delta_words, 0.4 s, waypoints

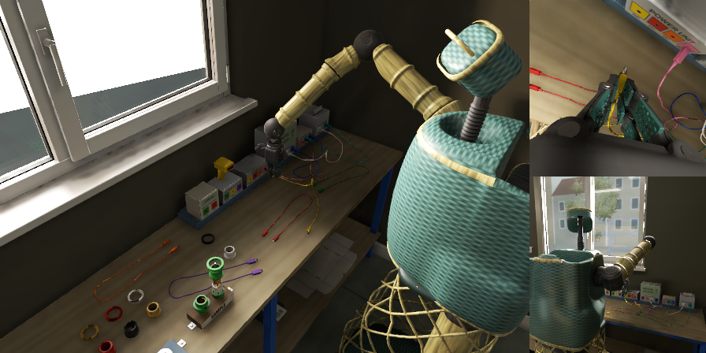R 48 1017 1403, 1 100 0, 44 0 90, 11. Camera 1162, 0 59 81, 100 -1 0

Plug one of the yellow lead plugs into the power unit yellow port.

R left 42 down 57 away 11 cw 11 close 11
